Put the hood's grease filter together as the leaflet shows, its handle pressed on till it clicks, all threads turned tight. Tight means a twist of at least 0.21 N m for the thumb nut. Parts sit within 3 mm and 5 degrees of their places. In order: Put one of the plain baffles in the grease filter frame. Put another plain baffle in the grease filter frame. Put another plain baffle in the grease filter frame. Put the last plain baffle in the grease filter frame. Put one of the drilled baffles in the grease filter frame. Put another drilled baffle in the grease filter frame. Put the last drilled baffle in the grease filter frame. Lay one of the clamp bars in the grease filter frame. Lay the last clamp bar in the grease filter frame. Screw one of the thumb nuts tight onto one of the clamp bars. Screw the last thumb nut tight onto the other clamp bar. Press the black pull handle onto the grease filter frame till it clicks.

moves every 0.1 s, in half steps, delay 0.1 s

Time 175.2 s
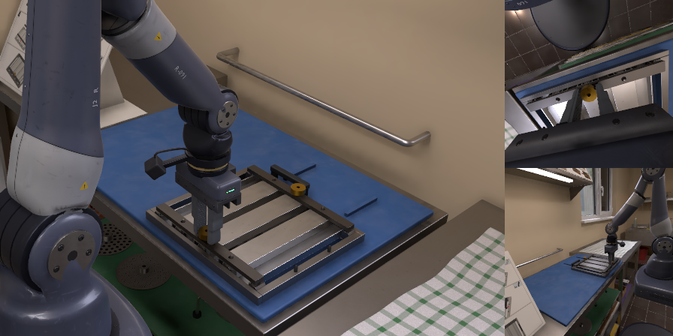C531 R490664460500600500453500588027e458536423

R499500497500620500500
R499500497500620500500
R499500497502620501500
R499500497502616501500
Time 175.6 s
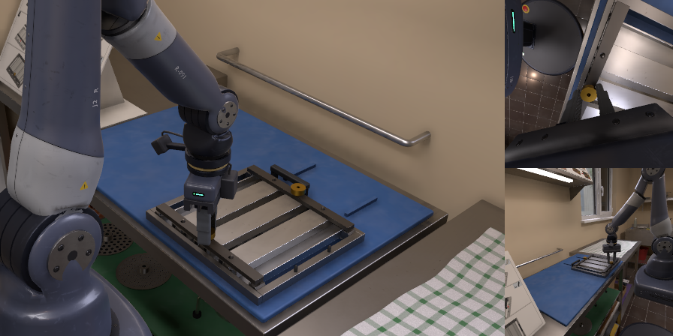C531 R490664460500600500529500596027e458536423

R499500497500618500500
R499500497500618500500
R499500497501618498500
R499500497501620498500
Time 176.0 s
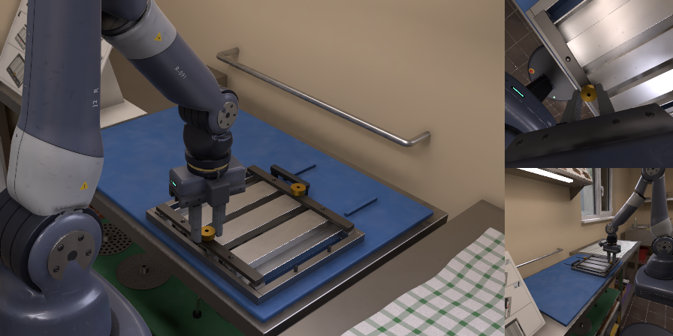C531 R490664460500600500592500538027e458536423

R499500497500618500500
R499500497500610500510
R499500497500570500508
R501500498501526498500
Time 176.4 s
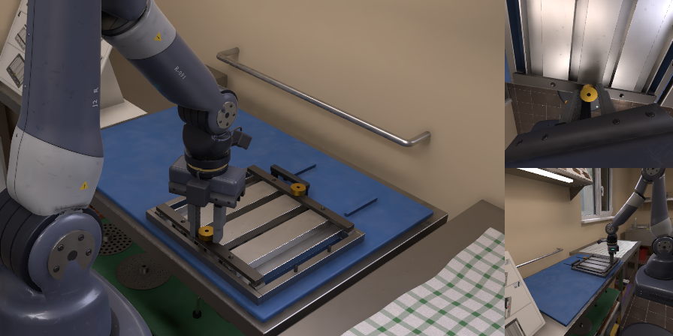C531 R490664459500600499591500459034e458536423

hold
R500498500
hold
hold
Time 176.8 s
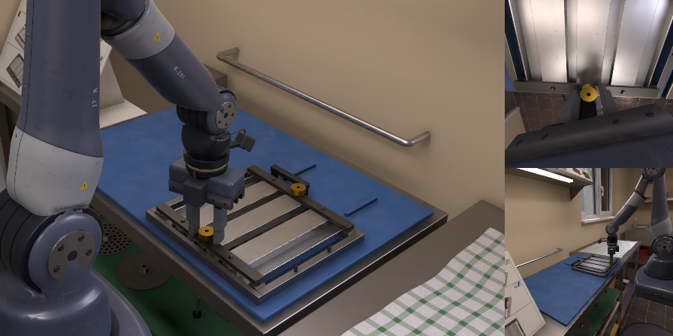C531 R490664459501600500589499454035e457536423

hold
R500500500500450500500
R500500500499402502500
R501500498499384502500
R501500498500382500500
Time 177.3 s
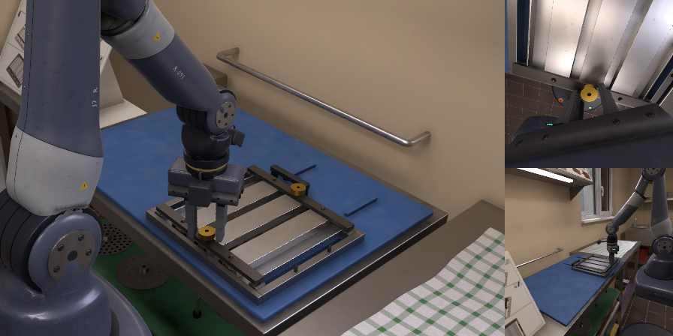C531 R490664460501600500599499488035e458536423

R501500498500382500500
R500498500500380500500
R500498500500382500500
R498500499500382500500
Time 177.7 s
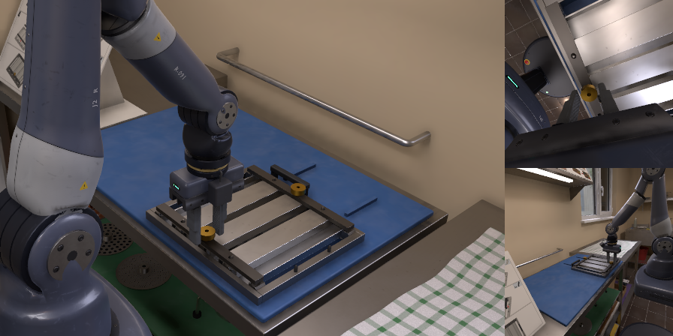C531 R490664460500600500571500570035e458536423

R499500497500382500500
R501500498500382500500
R501500498498384499500
R500500500498380499500
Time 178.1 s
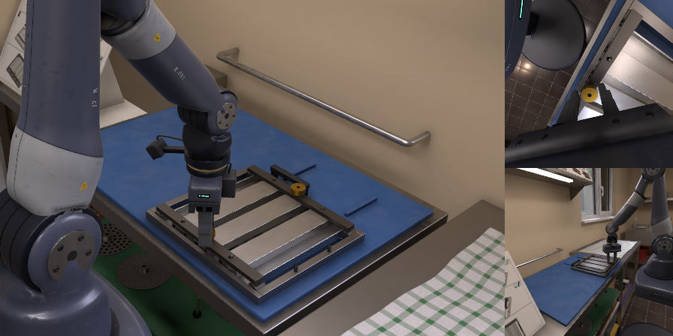C531 R490664459500600500492500600035e458536423

R500500500500380500500
R501500498500382500500
R501498498500382500500
R500498500498382499500
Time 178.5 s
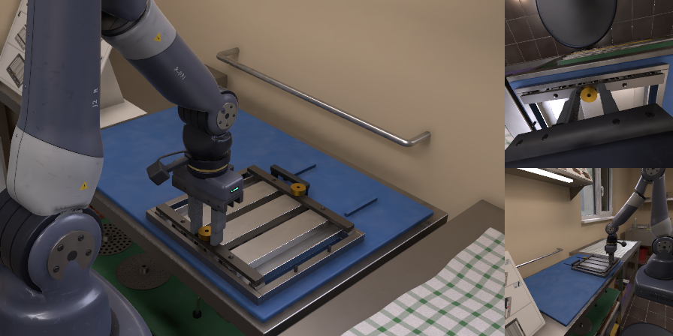C531 R490664460500600500417500556035e458536423

R500500500498382499500
R499500497500382500500
R501500498500382500500
R501500498498382499500
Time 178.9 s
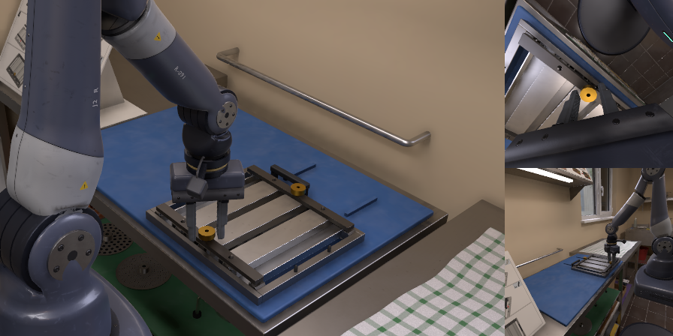C531 R490664460500600500404500472035e458536423

R500500500498382499500
R501498498500380500500
R501498498500382500500
R501500498500382500500
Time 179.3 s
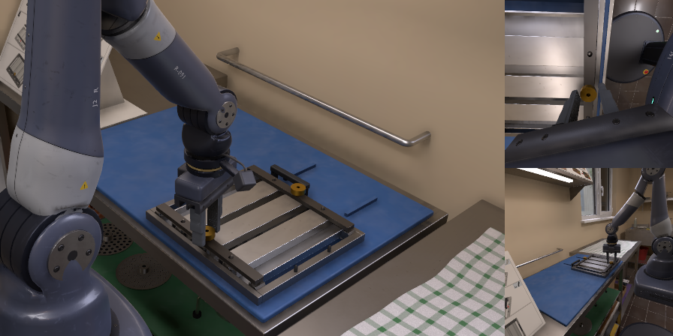C531 R490664460501600500461500408035e458536423

R500500500500382500500
R500500500500390500481
R500498500500428500500
hold
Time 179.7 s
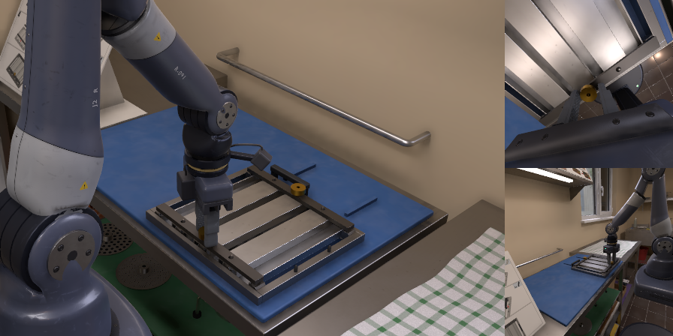C531 R490664460500600500544500410031e458536423

R501500498500496500500
hold
hold
R499500497500550500500
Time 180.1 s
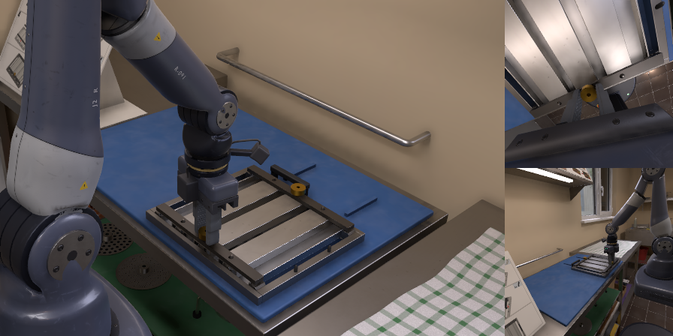C531 R490664460500600500555500416027e458536423

R499500497500598500500
R499500497500616500500
R499500497500618500500
R499500497500618500500
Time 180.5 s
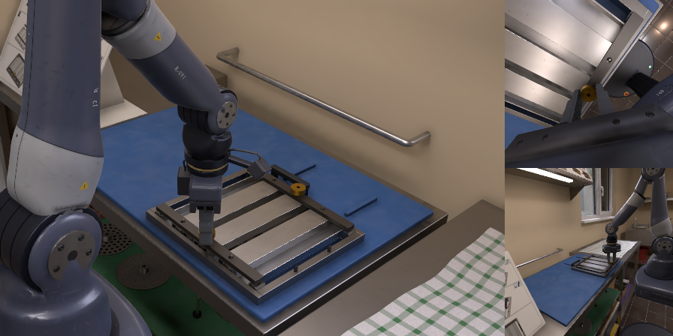C531 R490664460500600500489500401027e458536423

R499500497500618500500
R499500497500620500500
R499500497500620500500
R499500497500620500500
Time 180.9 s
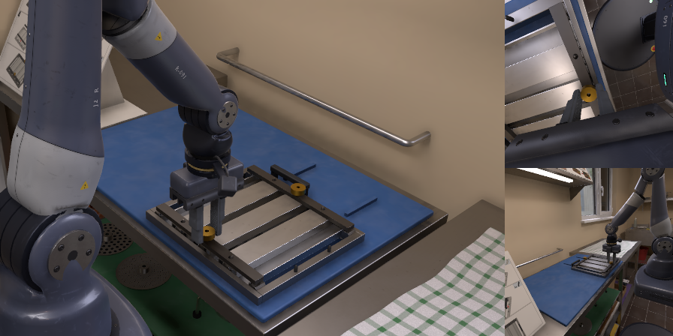C531 R490664460500600499416500446027e458537423

R499500497501616498500
R499500497501618498500
R499500497502618501500
R499500497502618501500
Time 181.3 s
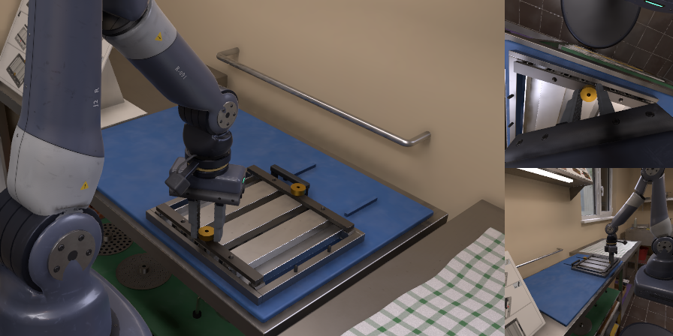C531 R490664460500600499405500531027e458537423

R499500497500620500500
R499500497500618500500
R499500497502618501500
R499500497502620501500
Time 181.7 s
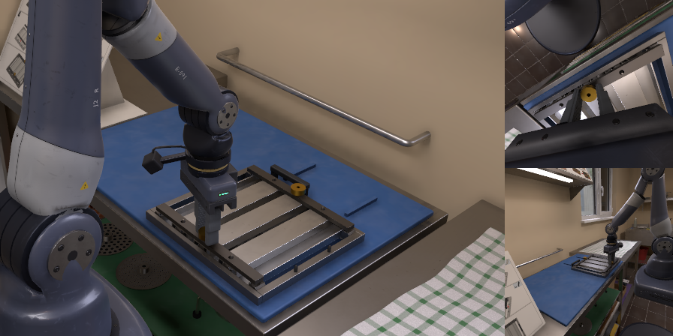C531 R490664460500600500474500597027e458537423

R499500497502618501500
R499500497502620501500
R499500497502618501500
R499500497500618500500
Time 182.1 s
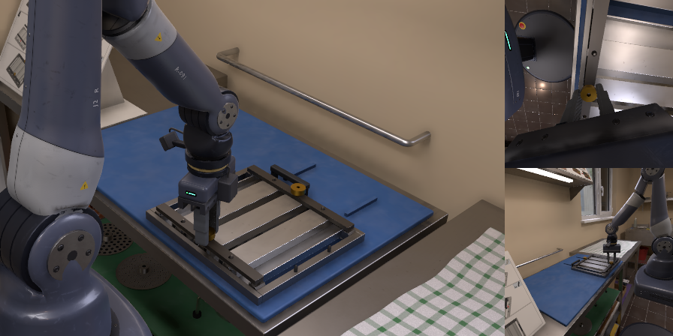C531 R490664460500600500559500581027e458537423

R499500497501618498500
R499500497501618498500
R499500497500620500500
R499500497500618500500
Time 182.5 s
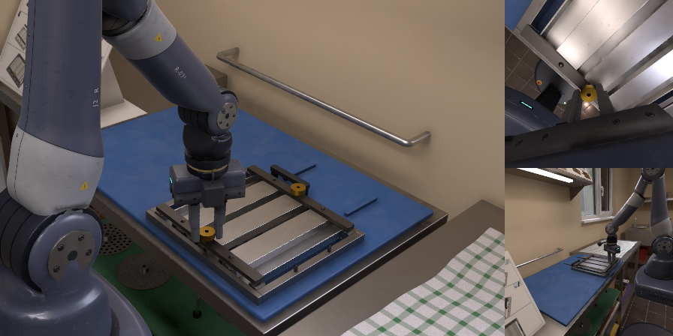C531 R490664460500600500598500517027e458537423

R499500497501612498510
R499500497501570498508
R500500500500524500500
hold
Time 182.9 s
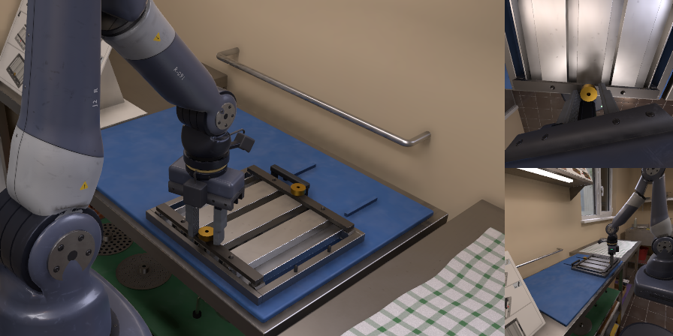C531 R490664459501600500589499455035e458536423

hold
hold
R501498498500454500500
R501498498500410500500
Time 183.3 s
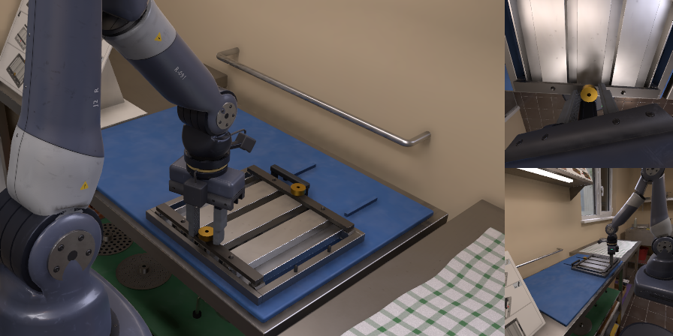C531 R490664460501600499591499458035e458537423

R501500498500394500500
R500500500500392500500
R500500500500390500500
R500500500500392500500
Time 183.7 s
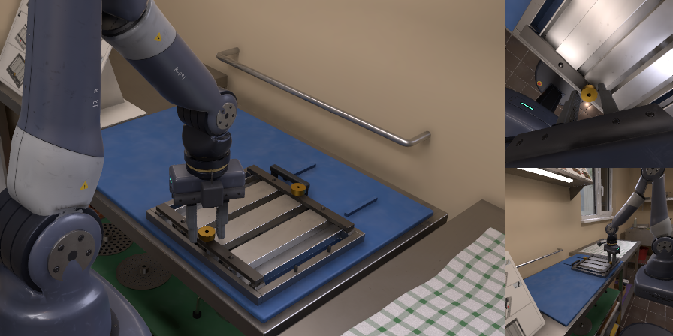C531 R490664460501600500593499536035e458537423

R501500498500392500500
R499498497500392500500
R499498497500392500500
R500500500500392500500
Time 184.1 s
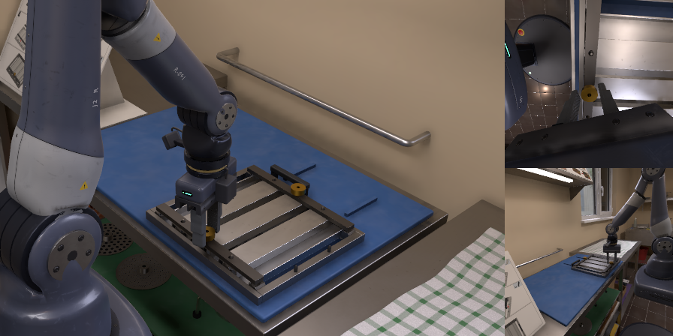C531 R490664459501600500538499592035e458536423

R500500500500392500500
R500500500498392499500
R501500498498392499500
R501500498499390502500
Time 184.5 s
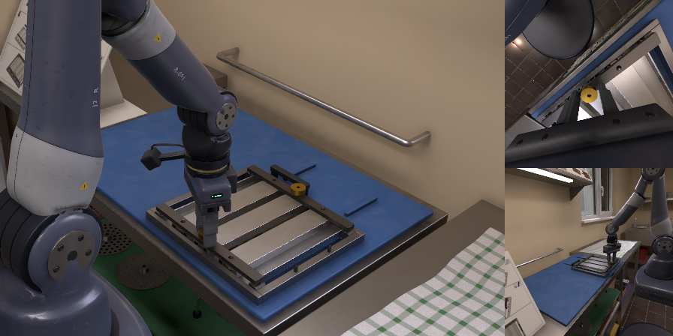C531 R490664460501600500459500591035e458536423

R501498498499392502500
R500498500500392500500
R500500500501392498500
R499500497500392500500
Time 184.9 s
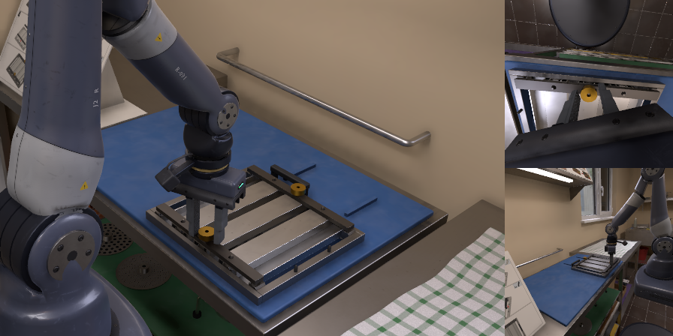C531 R490664460500600500405500533035e458537423

R499500497498392499500
R501500498498392499500
R500500500500390500500
R500498500500392500500
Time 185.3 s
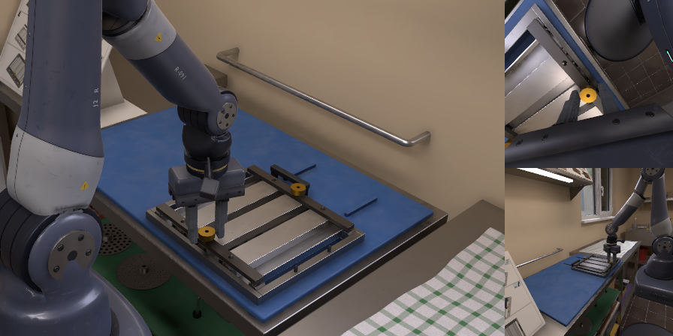C531 R490664459500600499411500454035e458537423

R501498498500390500500
R501500498500398500481
R501500498500438500500
R501500498500478500500
